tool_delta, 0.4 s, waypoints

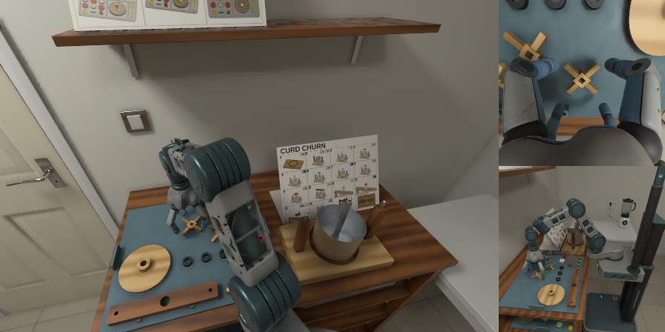R -216 641 519, 0 100 0, -85 0 52, 110, tips 0 -64 157, 64 0 157, 0 65 158, -64 0 157. Base. Head -13 38. Camera 709, 0 62 79, 100 0 0

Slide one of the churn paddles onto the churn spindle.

R500500538500500500501t500500499i500500501m500500500r500500501 B500500500 E501500
